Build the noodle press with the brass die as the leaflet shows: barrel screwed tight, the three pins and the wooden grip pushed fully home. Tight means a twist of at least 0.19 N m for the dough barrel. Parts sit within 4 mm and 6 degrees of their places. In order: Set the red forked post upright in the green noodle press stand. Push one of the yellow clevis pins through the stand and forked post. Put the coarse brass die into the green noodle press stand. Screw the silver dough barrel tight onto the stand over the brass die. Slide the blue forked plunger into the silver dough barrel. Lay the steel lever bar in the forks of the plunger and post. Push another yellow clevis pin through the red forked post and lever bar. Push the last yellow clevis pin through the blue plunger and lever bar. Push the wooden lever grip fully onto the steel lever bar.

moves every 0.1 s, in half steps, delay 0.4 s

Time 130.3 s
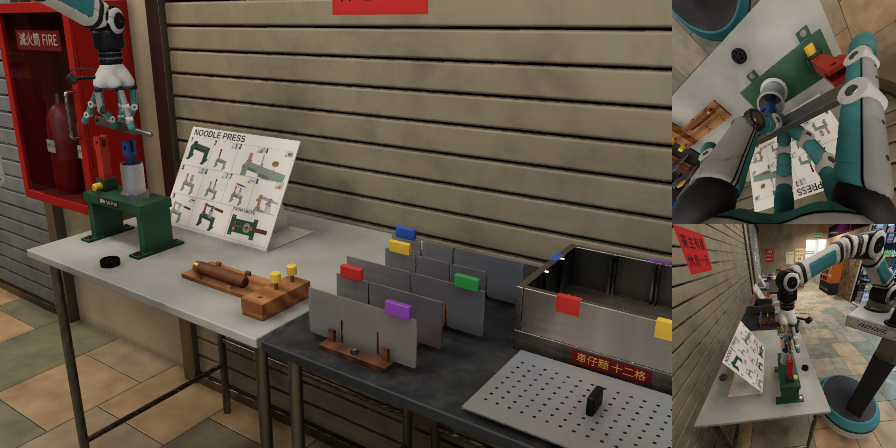C518 R358572682500600499562500579004t500490646i600467640m506508646r494508646l400468640e329480587

R500520498491498492500
R498524500493500493500
R498520500497500495500r512480484
R499518496
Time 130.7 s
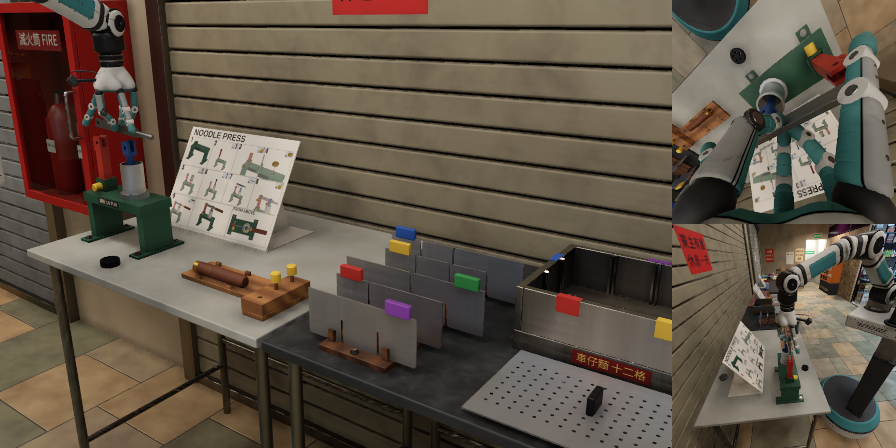C518 R358574681501600498561501579004t500490646i600467640m506508646r494508646l400468640e329481588

R499520496
R498522498
R498520498
R496514499
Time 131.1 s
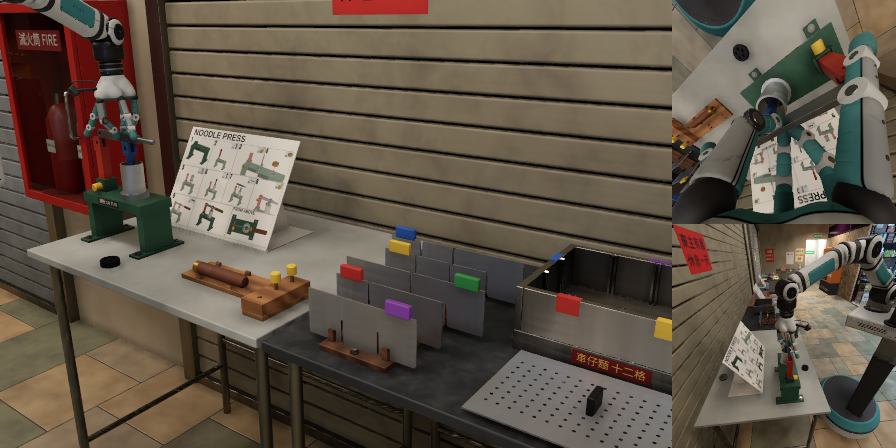C518 R358579682504600495561501579004t500490646i600467640m506508646r494508646l400468640e328484591

R494506501
hold
hold
R498502498
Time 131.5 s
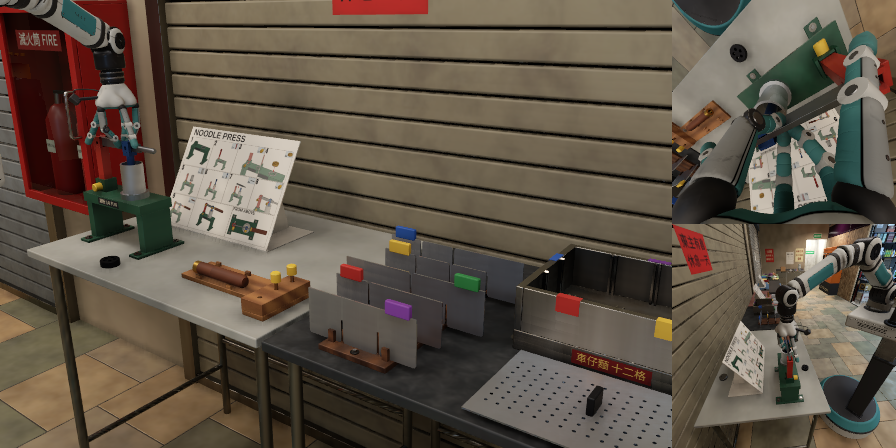C518 R358584682504600495561501579004t500490646i600467640m506508646r494508646l400468640e329486592

hold
R498496498
hold
hold
Rm490482486r511480484
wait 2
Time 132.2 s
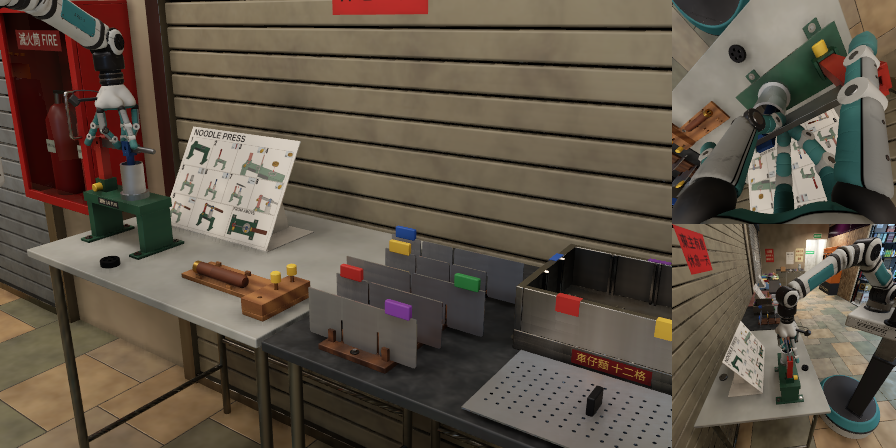C518 R358584682504600495561501579004t500490646i600467640m506508646r494508646l400468640e329487592

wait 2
Rt500522484m491483487r510481485
Rt500511494m496492495r504490494
Rt500499500m501500500r499500500
hold
Rm501500500r499500500
Rt500500499m501500499r499500499
Rt500499499m501501499r499501499
Rt500495499i502500499m503504499r496505499l498499499
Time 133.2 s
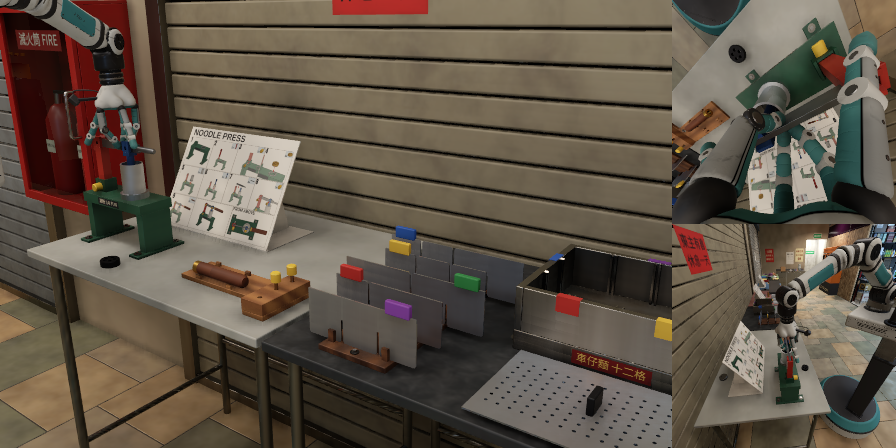C518 R358584682504600495561501579008t500488647i600467640m507509647r493509647l400468640e329486592

Rt500492500i506498495m505508500r495508500l494498495
Ri508497493m504506501r496506501l492497493
Rt500497501i506498495m502504501r498503501l493498495
R498494498i506498495m500501501l493498495
R498488498l490497491
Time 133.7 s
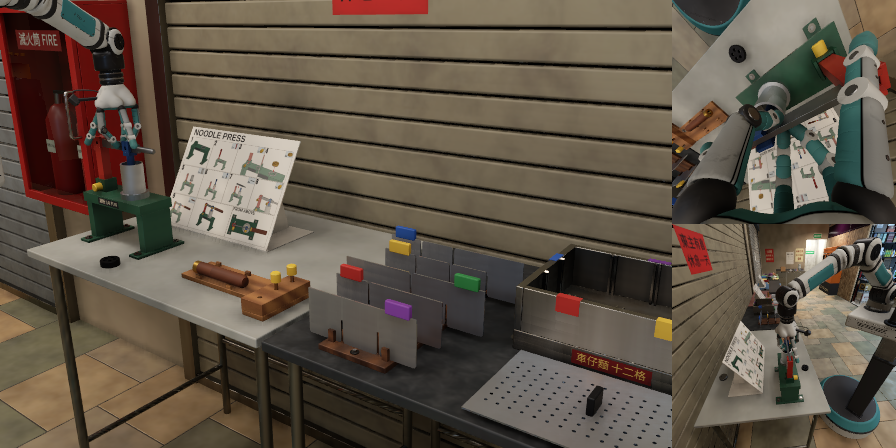C518 R358584682505600495561501579017t500483646i601467639m510513645r490513646l399468640e329486592

R498472500i510497491l493497494
R498456500l494498494
R496444499l496498496
R496442497l498499498
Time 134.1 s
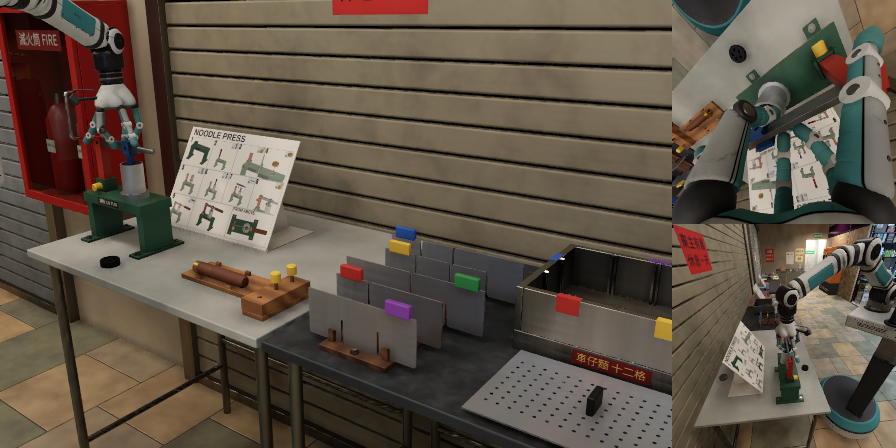C518 R358583682504600495561501579024t500480647i604466637m512516647r488516647l393466634e328486592

R498450498
R500464498
R500482498
hold
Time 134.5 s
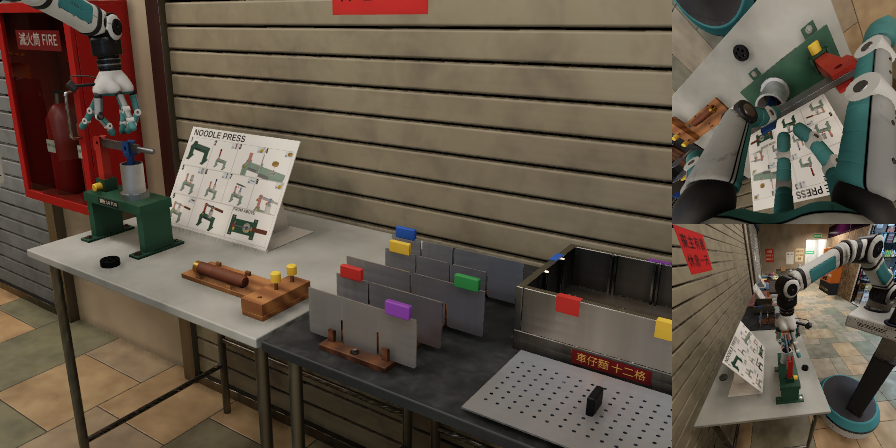C518 R357572683505600495561501579024t500480647i610464632m512516647r488516647l387463629e328483590

hold
hold
R499496496 B500498500
B498490500
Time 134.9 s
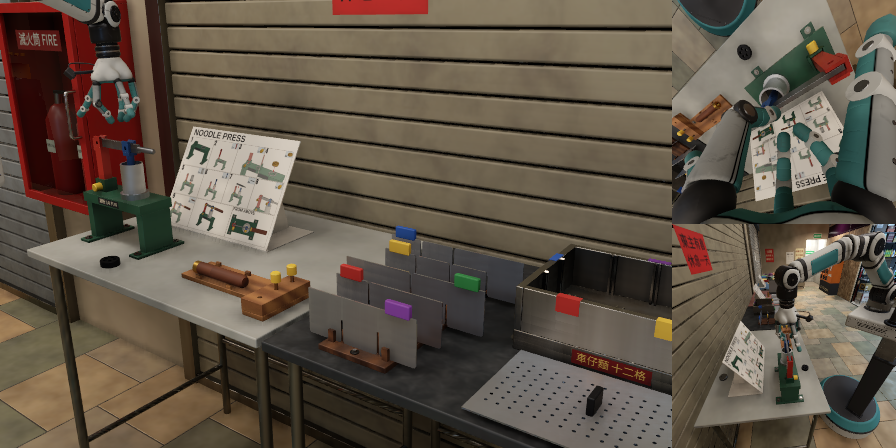C518 R357568683504600495561501579024t500480647i610464632m512516647r488516647l387463629e327482589

B496475500
B493460500
B492452500
B492452500
R497502504 B493458500
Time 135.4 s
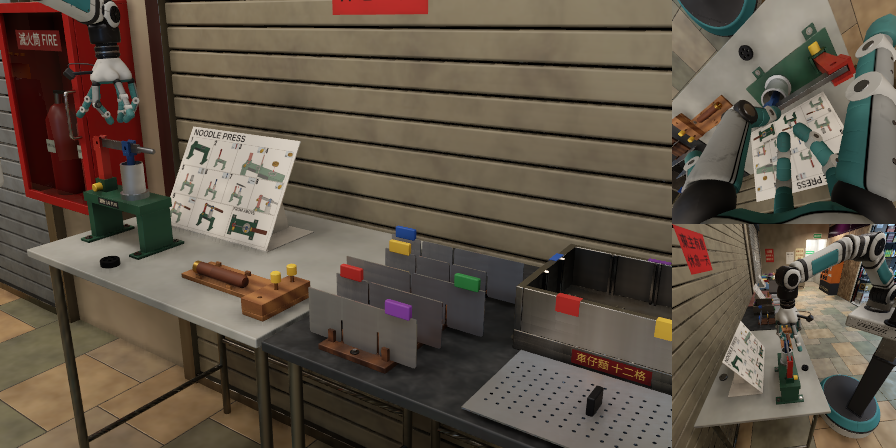C518 R357568679504600494561502579024t500480647i610464632m512516647r488516647l387463629e327482584

B495471500
B498488500
hold
hold
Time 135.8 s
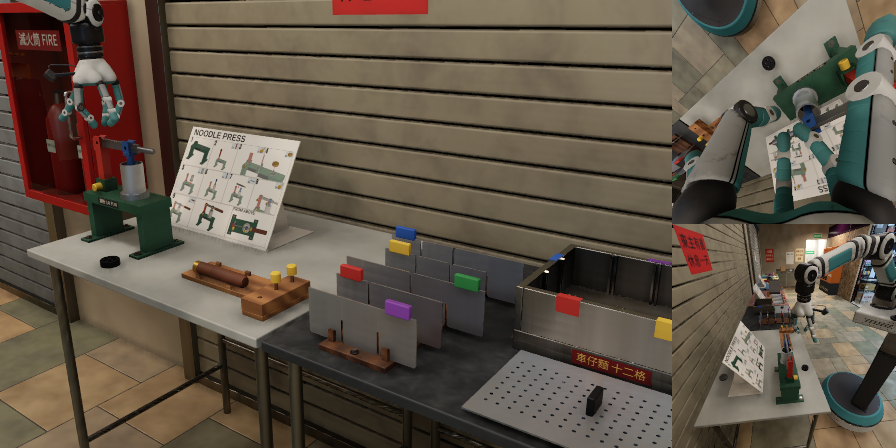C518 R354567656505600495561501579024t500480647i610464632m512516647r488516647l387463629e324482564

hold
hold
hold
hold
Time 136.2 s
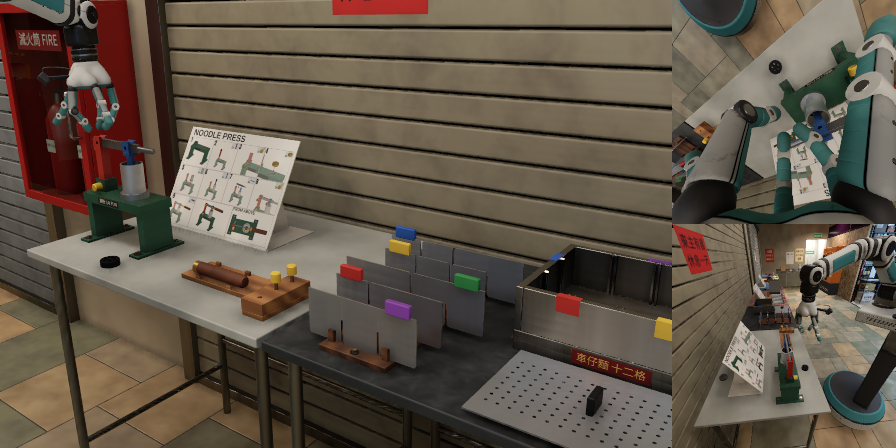C518 R353568655504600494561502579024t500480647i610464632m512516647r488516647l387463629e324483561

hold
hold
hold
R511504494502496500500t500499500m501501500r500501500
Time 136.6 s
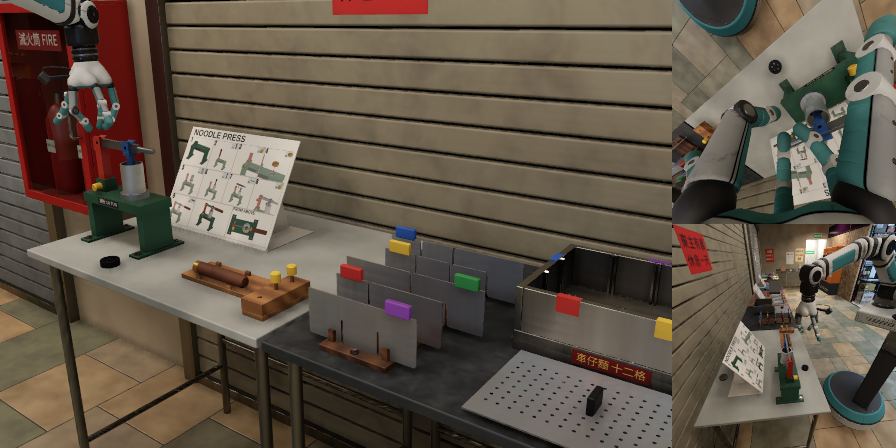C518 R354567654504600495561501579024t500480647i610464632m512516647r488516647l387463629e324482561

R530512491502490500500t500495500m503504500r498504500
R555522485504482503500t500493500m504506500r496506500
R578534480506476503500
R596542471506472501500m502503500
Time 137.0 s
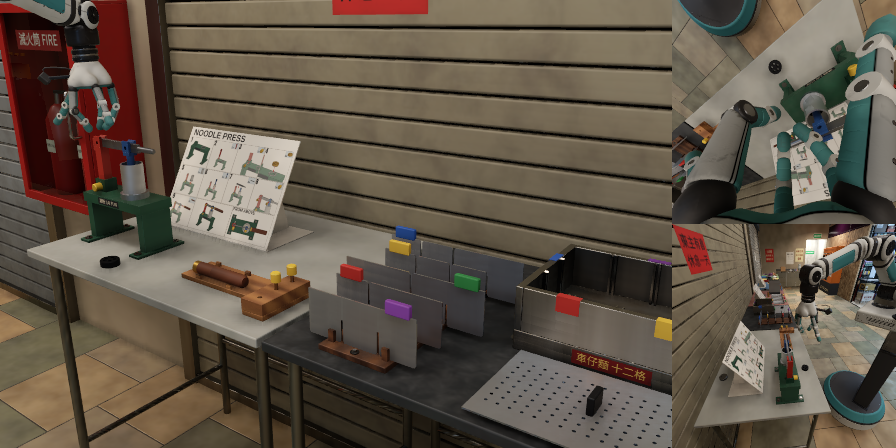C518 R355568654504600496559501581025t500480647i610464632m512517647r488516647l387463629e324482560

R603544466506468501500
R604544460508466499500
R602544456509468497500
R600542449507468497500
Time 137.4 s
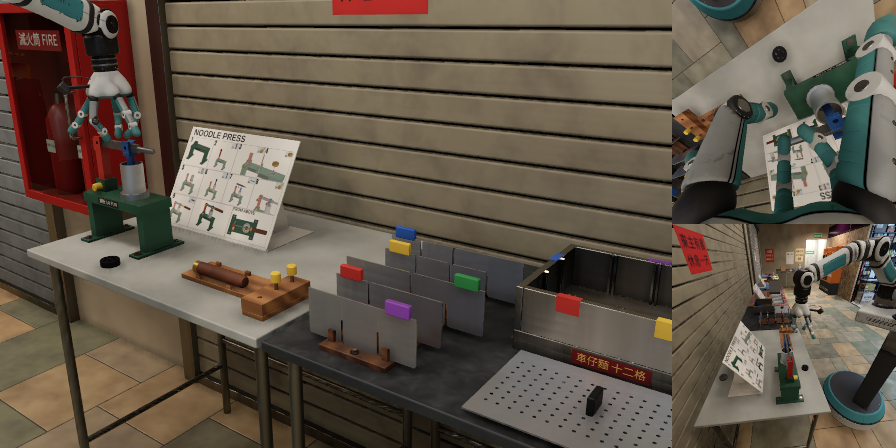C518 R374577649503600500542499591038t500473647i610464632m516522647r484522647l387463629e332484559

R598542447507468495500
R597540443507470493500
R593540438505470493500
R590540434506470491500
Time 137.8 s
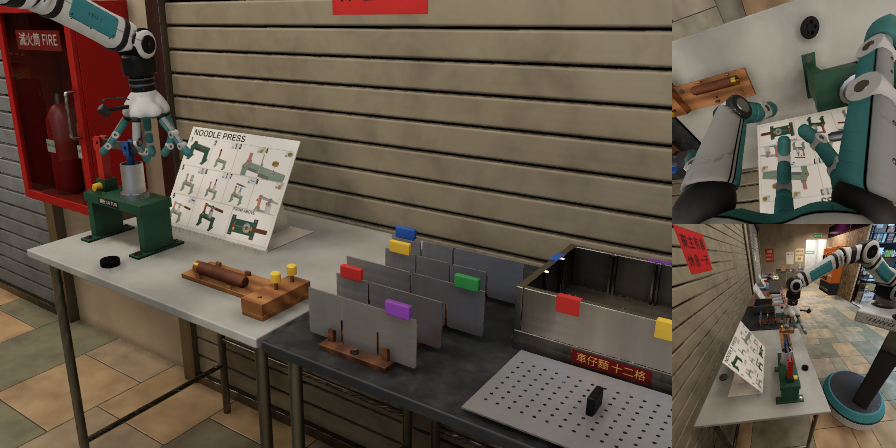C518 R394586641503600505521494598038t500473647i610464632m516522647r484522647l387463629e343486556

R587540429506470491500
R583538425504470490500
R582536422502470488500
R578536420502472486500
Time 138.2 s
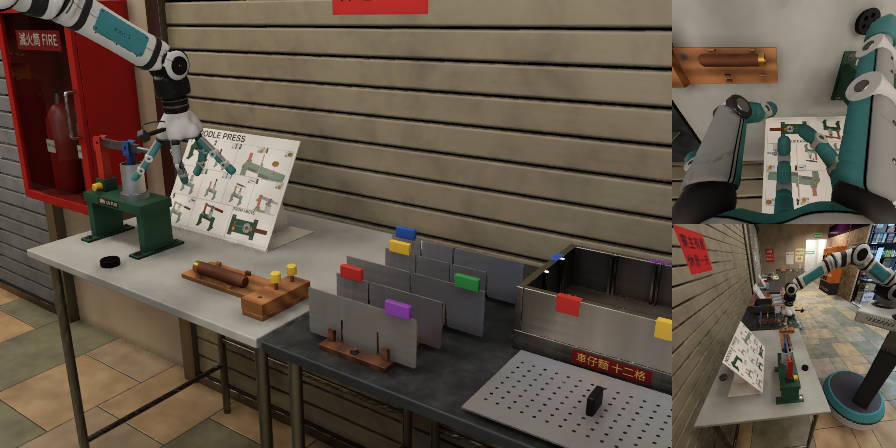C518 R416595628506599511497489599038t500473647i610464632m516522647r484522647l387463629e353488550

R575536415502472486500
R571536410500472486500
R568534408498472486500
R562534405496474485500
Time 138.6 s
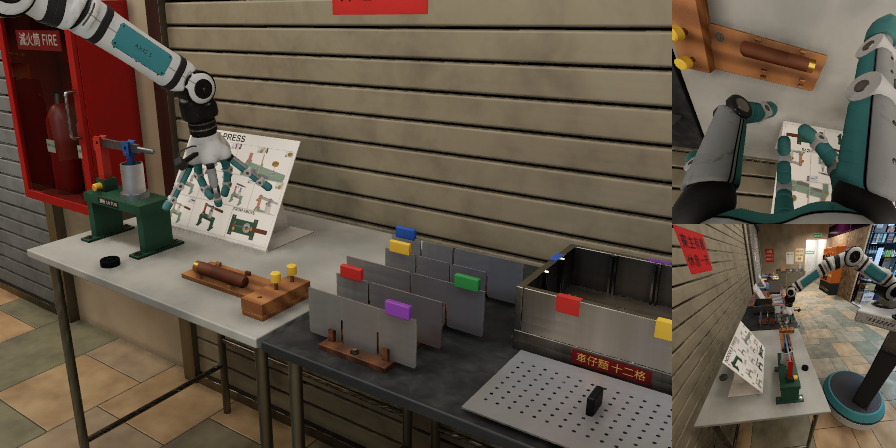C518 R435604611511598516474488596038t500473647i610464632m516522647r484522647l387463629e362491543

R558534404496474485500
R553536411496476487500
R545538424494480487500
R528534454495488491500
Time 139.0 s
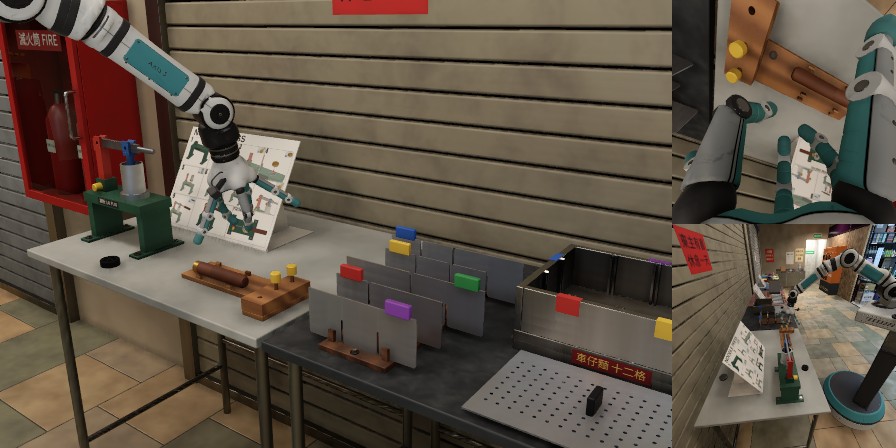C518 R451613591517597518453492588038t500473647i610464632m516522647r484522647l387463629e370493535

R513524482
R505512495
R500504498500500498500
R498498498
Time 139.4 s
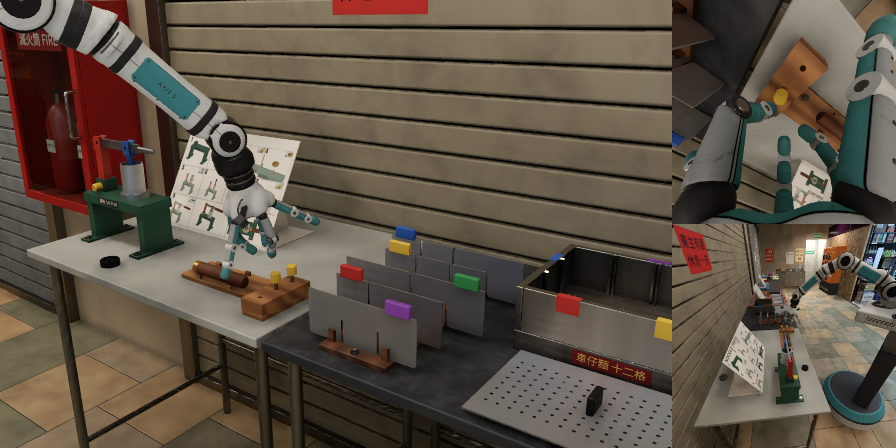C518 R461621575522596518440499580038t500473647i610464632m516522647r484522647l387463629e376497529

hold
hold
hold
R502512502t500502499i503499498m499499499r501499499
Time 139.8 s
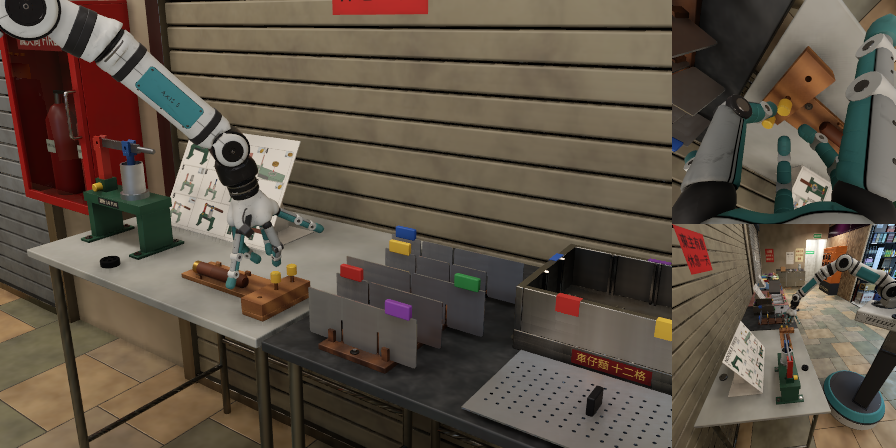C518 R462624575523596518440500580038t500473647i610464632m516522647r484522647l387463629e376499529

R505526505t500506498i501500499m497496498r503496498l502501502
R507534505t500502500i502499498m500499500r501499500l501500500
R507534505t500504499i499500500m498497499r502497499l501501501
R504530503t500498501i501500499m501501501r499501501l499500499
R504522503i501500499
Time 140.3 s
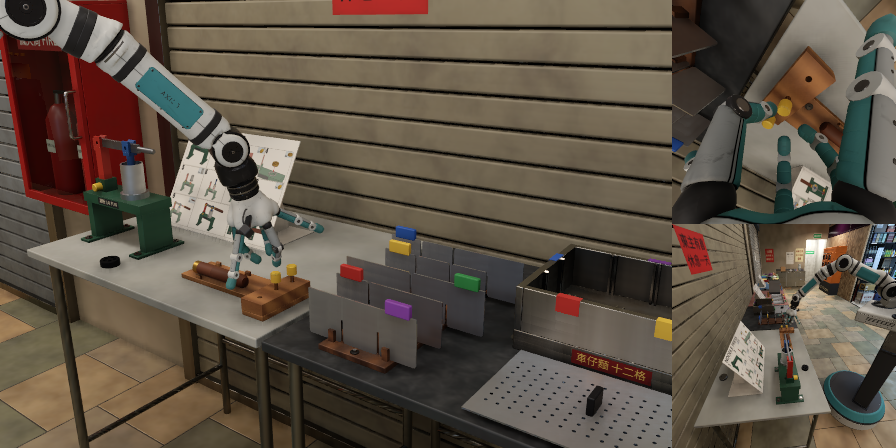C518 R463627576523596518440500580035t500475646i611464631m515521646r485521646l387463629e378501530

R502510500t500497501
hold
R498498498
hold
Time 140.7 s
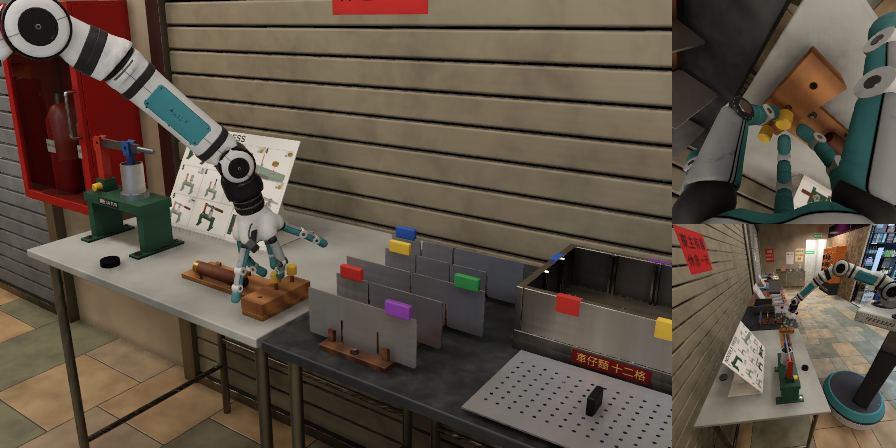C518 R464633577523596518440500580032t500477646i611464630m514520646r486520646l388464630e380508531

Rt500502500m499499500r501499500
Rt500505500m497496500r503496500
Rt500509500m495493500r505493500
Rt500511500m494491500r506491500
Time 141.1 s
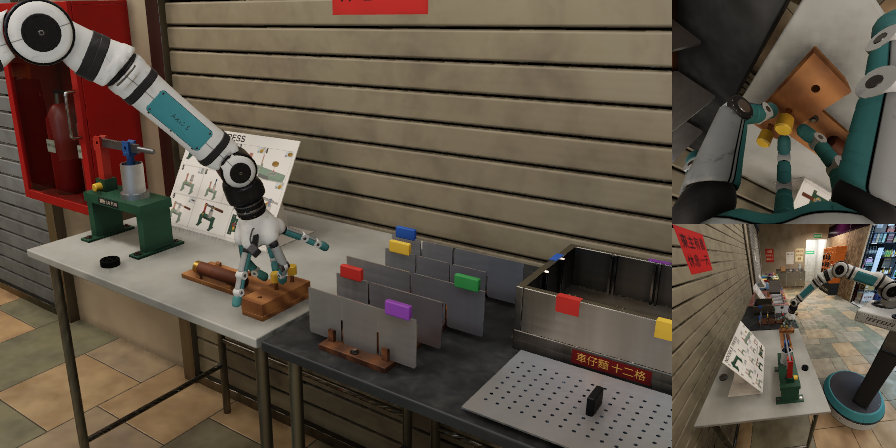C518 R465634577523596518440500580035t500475647i613464629m515520646r485521646l388464629e380508531

Rt500505500m497496500r503496500
Rt500501500m498498500r500499500
Rt500510494i498501502m495493495r505493495l502500502
Rt500519488i494502505m491487490r510487490l506502505
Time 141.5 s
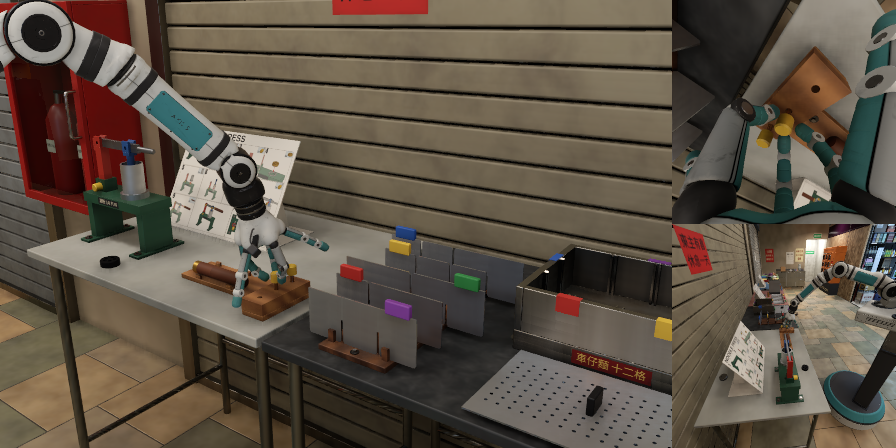C518 R465634577523596518440500580024t500481647i613464629m512516647r488516647l388464629e380508531

R498494498t500523485m488483487r513483487
R498482498t500523484i494502505m488483487r513483487l506502505
R498466500t500523484i494502505m487482487r513482487l506502505
R498452500i494502505l506502505
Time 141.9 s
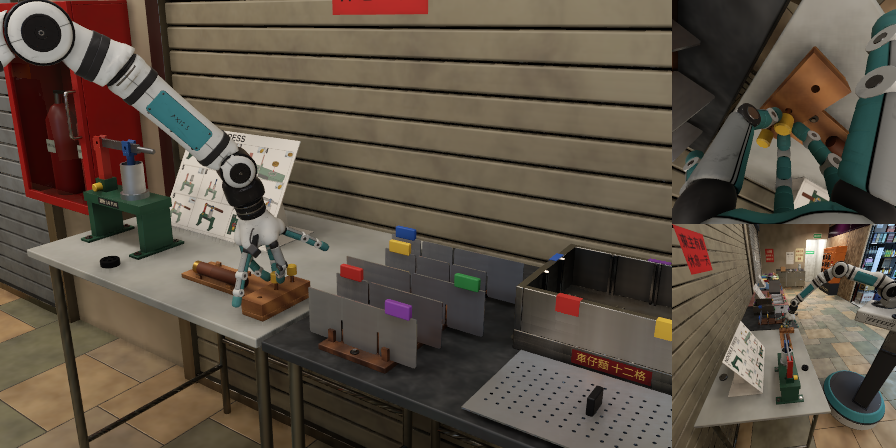C518 R465634577523596518440500580018t500484647i612464630m510514647r489514647l388464630e380508531

R494444499498498500500i494502504l506502504
R477448504492490501500i494502504l506502504
R457458513486480500500i493502504m487482486l506502504
R425476524474464500500i493502504l506502504
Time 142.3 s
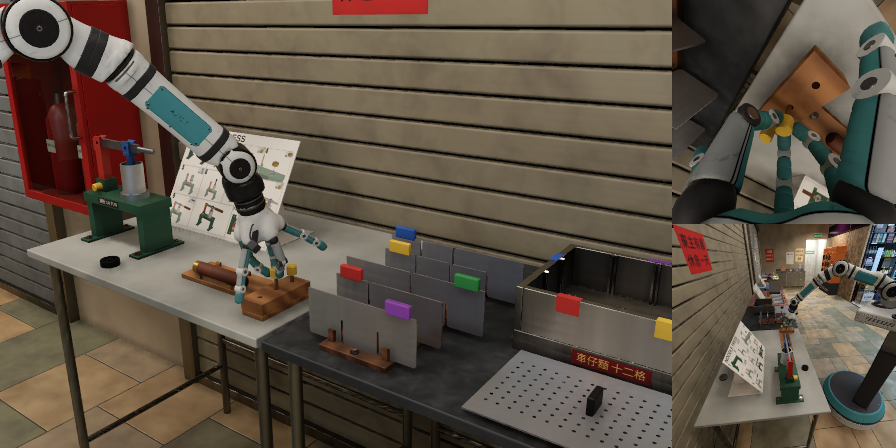C518 R465630577523596518440500580016t500485646i604466636m510514646r490514646l396466636e378504530

R397488532464448498500i493502504
R384490538457438493500i494502503
R384486538455434491500
R392482539455432489500
